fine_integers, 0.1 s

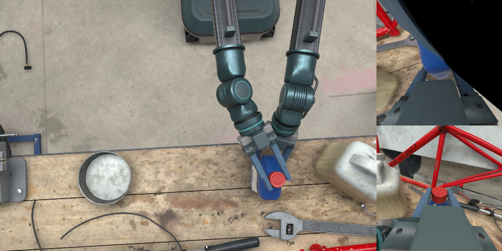R 939 -36 219, 89 41 -20, 42 -91 0, 40. L 901 -33 92, 65 -18 -74, -27 -96 0, 58. Camera 864 -246 1135, -8 0 -100, 6 100 0
93870,-3617,21945,-21959,-4809,-17874,3994,90094,-3280,9186,28169,-3836,10909,5757

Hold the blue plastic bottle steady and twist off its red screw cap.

93858,-3569,21945,-21963,-4807,-17860,381,90130,-3320,9181,28119,-3838,10941,4770
